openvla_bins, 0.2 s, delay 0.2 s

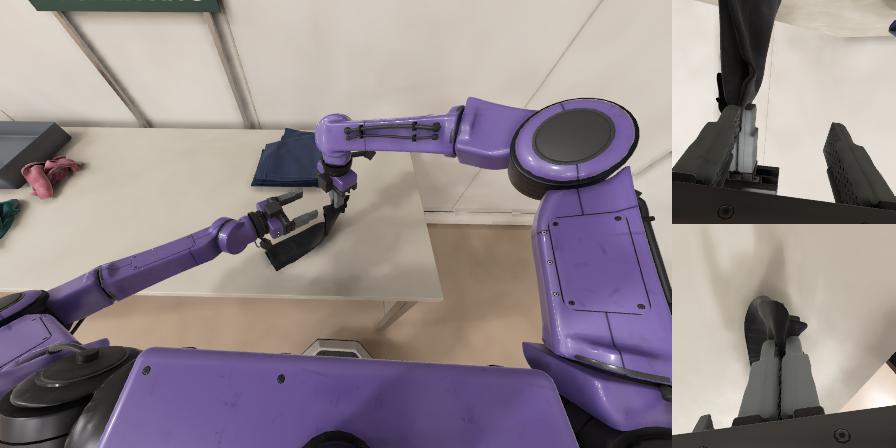R 3 -64 630, 1 54 84, 64 65 -42, 6. L -84 -54 633, 80 -39 46, -57 -73 37, 69. Base. Head 3 57. Camera 1486, 0 -54 -84

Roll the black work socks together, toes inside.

122 120 128 128 130 131 18 128 128 128 128 128 128 188 128 128 128 128 128
